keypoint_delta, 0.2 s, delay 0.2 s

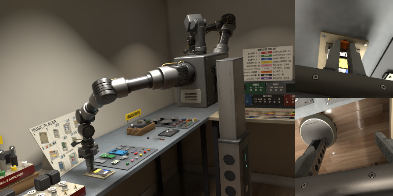R 340 187 2249, 0 100 0, 55 0 84, 110. L -357 602 1521, 0 100 0, 52 0 86, 15. Base. Camera 623, -2 16 99, 100 9 0

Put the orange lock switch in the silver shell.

R500500500 L500488495497500497502500505 B500500500
